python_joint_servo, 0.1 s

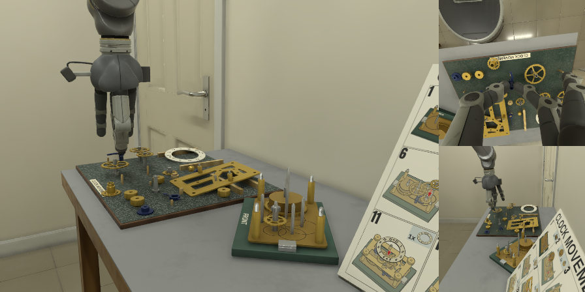R joints -61 37 -25 116 22 38 -80, 430 321 106, 0 4 -100, 11 99 4, 4, tips 0 -16 176, 30 105 171, 0 12 178, -30 99 175. Torso joints 878. Base. Camera 267 -438 267, 45 86 -22, 89 -46 1
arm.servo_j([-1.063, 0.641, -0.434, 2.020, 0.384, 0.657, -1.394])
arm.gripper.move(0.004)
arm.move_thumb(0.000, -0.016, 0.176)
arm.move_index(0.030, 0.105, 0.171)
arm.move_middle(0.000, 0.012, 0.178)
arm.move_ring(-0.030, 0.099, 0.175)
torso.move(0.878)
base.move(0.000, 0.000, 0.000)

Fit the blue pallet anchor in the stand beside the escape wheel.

arm.servo_j([-1.064, 0.642, -0.434, 2.018, 0.382, 0.659, -1.393])
arm.gripper.move(0.000)
arm.move_thumb(0.000, -0.010, 0.173)
arm.move_index(0.030, 0.101, 0.173)
arm.move_middle(0.000, 0.004, 0.175)
arm.move_ring(-0.030, 0.098, 0.175)
